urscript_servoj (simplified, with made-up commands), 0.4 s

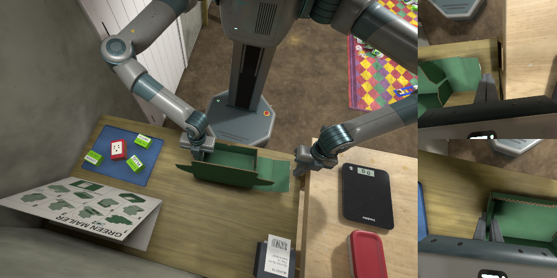R joints 86 22 -108 97 -104 69 -109, 628 -67 19, 15 2 -99, -13 99 0, 9. L joints 95 59 -115 113 -101 61 -116, 567 333 56, 15 -8 -98, -12 99 -10, 1. Torso joints 726. Base. Camera 897 99 896, -39 -16 -91, -32 95 -3
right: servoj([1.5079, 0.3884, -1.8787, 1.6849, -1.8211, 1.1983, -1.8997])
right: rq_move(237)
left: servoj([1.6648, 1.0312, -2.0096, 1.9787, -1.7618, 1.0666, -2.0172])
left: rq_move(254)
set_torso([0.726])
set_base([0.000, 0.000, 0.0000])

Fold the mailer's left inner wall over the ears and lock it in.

right: servoj([1.5016, 0.3871, -1.8812, 1.6804, -1.8228, 1.1939, -1.9011])
right: rq_move(241)
left: servoj([1.5996, 1.0157, -2.0190, 1.9486, -1.8144, 1.0170, -2.0060])
left: rq_move(244)
set_base([0.000, 0.000, -0.0004])
